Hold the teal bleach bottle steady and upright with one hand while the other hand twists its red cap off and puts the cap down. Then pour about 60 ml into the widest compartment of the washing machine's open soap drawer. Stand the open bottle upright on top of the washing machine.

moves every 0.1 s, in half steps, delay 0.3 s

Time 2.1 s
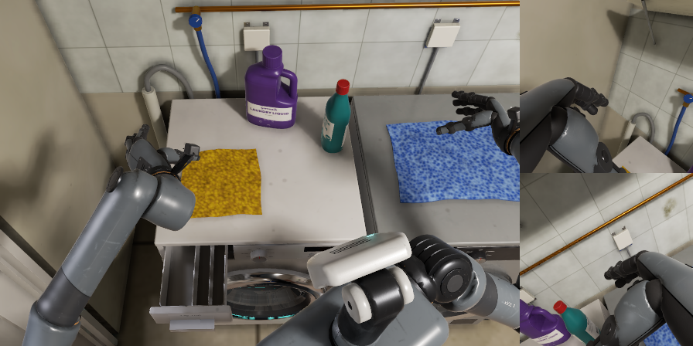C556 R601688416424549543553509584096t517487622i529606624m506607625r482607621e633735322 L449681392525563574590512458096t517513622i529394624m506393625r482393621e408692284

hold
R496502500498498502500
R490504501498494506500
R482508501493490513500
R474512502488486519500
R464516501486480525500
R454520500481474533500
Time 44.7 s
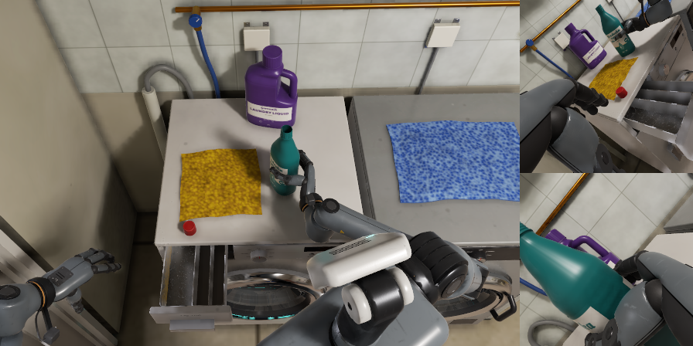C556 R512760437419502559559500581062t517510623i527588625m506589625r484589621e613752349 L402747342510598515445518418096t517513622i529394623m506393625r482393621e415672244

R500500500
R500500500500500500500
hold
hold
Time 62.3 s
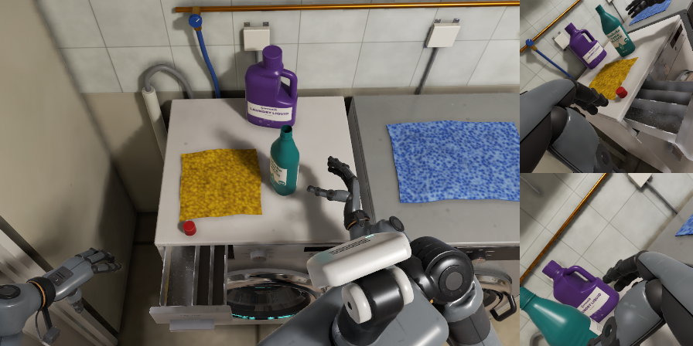C556 R538750418419502559559500581087t517495624i528598625m506599624r483599621e612746297 L402747342510598515445518418096t517513622i529394623m506393625r482393621e415672244

hold
hold
hold
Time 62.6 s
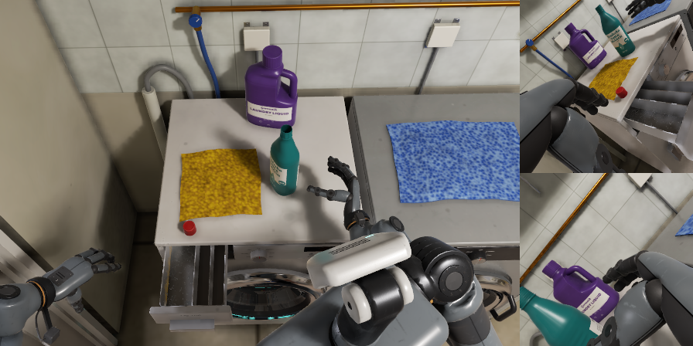C556 R538750418419502559559500581087t517495624i528598625m506599624r483599621e612746297 L402747342510598515445518418096t517513622i529394623m506393625r482393621e415672244

hold
hold
hold
hold
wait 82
done
